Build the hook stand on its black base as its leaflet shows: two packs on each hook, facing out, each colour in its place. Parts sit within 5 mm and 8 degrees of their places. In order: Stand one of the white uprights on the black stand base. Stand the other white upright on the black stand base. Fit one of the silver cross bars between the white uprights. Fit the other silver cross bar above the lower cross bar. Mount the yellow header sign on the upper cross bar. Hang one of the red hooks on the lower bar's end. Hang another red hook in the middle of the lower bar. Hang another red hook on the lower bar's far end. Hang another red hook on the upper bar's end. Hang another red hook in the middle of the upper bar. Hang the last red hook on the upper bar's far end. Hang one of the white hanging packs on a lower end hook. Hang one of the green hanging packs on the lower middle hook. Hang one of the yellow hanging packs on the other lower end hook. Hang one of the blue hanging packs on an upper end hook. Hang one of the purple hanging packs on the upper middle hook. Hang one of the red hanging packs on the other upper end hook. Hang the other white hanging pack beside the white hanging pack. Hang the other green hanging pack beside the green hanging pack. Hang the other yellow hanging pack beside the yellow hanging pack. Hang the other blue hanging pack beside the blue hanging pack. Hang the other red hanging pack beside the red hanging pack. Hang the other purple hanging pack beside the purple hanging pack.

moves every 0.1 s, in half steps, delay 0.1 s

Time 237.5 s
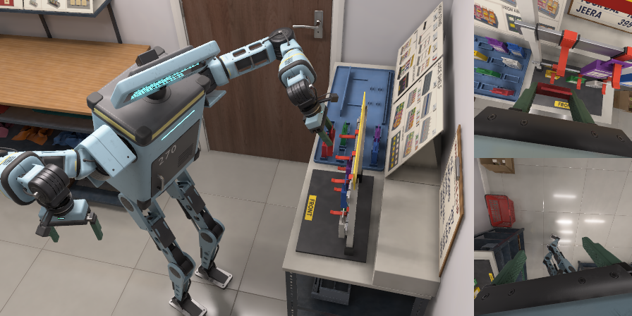C545 R365761445500600499400500502110e304728486 L554801562548587487472501404059e520754646

hold
L500498500
hold
L503500498
L516502495
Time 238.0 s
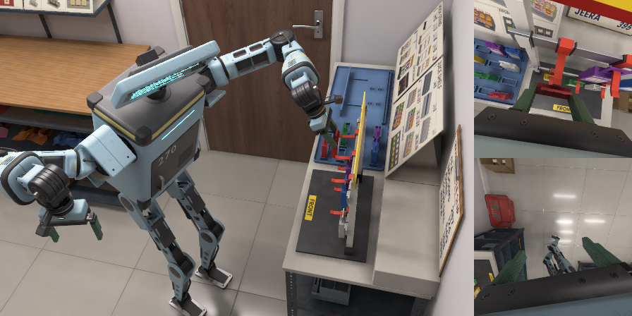C545 R365761445500600499400500502110e304728486 L557802561548587486472500404059e520754645

L528504491e502494486
L538506487
L540504487
L534504489
L527502492
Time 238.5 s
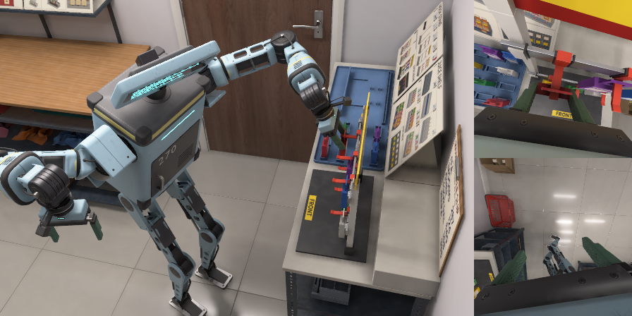C545 R365761445500600499400500502110e304728486 L565803559548587486472501404059e521754641

L518504494
L514504495
L508504497
L504504499
L502504499
